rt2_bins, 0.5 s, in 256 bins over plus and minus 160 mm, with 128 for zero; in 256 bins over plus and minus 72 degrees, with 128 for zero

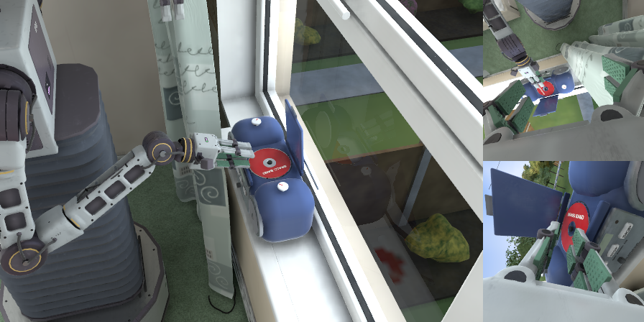R 565 -190 181, 94 1 -34, -34 0 -94, 24. L 431 -3 529, 0 0 -100, 0 100 0, 112. Camera 339 -1112 1101, 16 69 -70, 97 -24 -1

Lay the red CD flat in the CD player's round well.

0 110 128 153 128 127 128 151 128 128 128 128 128 128 0
